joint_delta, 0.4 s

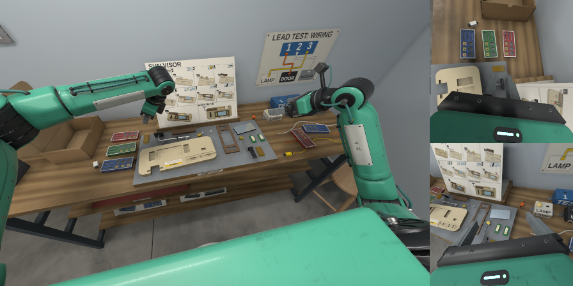R joints 19 48 12 127 -114 85 3, 554 -369 234, 73 34 -59, 43 -90 0, 110. L joints 95 22 -97 86 69 -108 -42, 675 167 165, 21 52 -83, 97 -24 9, 20. Torso joints 621. Base. Head -12 48. Camera 132 -18 560, 65 -14 -74, -20 -98 0

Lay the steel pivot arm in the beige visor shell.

R504501499501502502502500 L485406449320607542552500 T498 B500500500
